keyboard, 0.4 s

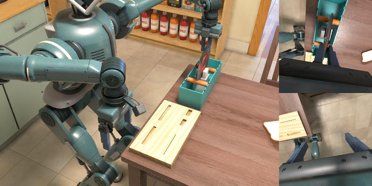R -68 631 612, 0 100 0, -46 0 -89, 110. L 291 691 1185, 0 100 0, 88 0 -48, 13. Base. Camera 929, -1 62 78, 100 1 0

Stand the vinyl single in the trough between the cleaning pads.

L> r4 z5
